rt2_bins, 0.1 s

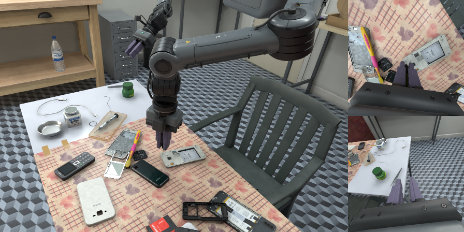R 454 -265 120, 77 28 -58, 35 -94 0, 22. L 527 311 52, 0 0 -100, -67 74 0, 10. Base. Camera 782 882 579, -37 -74 -56, -91 41 5

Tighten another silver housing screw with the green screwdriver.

0 128 128 128 128 128 128 195 129 128 128 128 128 128 255 128 128 128
